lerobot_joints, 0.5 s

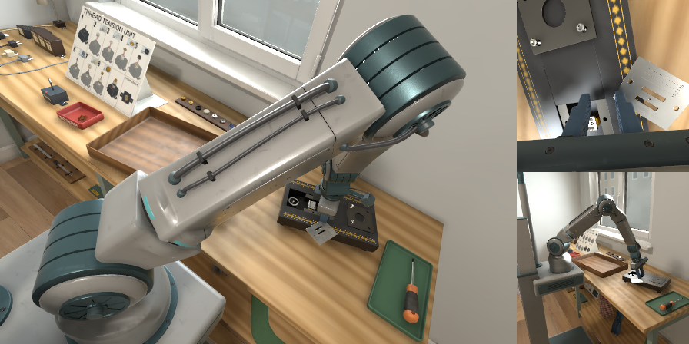R joints 40 48 26 109 -62 21 -69, 571 -190 69, 25 -11 -96, -95 -22 -22, 30. Torso joints 533. Base. Camera 3 -196 662, 66 29 -69, 55 -82 18
{"j1.pos": 40.0, "j2.pos": 47.7, "j3.pos": 25.6, "j4.pos": 108.5, "j5.pos": -61.6, "j6.pos": 20.7, "j7.pos": -69.2, "grip.pos": 27, "t1.pos": 533.3, "forward.pos": 0.0, "left.pos": 0.0, "turn_left.pos": 0.0}

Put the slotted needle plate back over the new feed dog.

{"j1.pos": 30.6, "j2.pos": 46.1, "j3.pos": 11.6, "j4.pos": 102.1, "j5.pos": -29.4, "j6.pos": 30.5, "j7.pos": -53.7, "grip.pos": 28, "t1.pos": 532.4, "forward.pos": -0.1, "left.pos": 0.0, "turn_left.pos": -0.1}
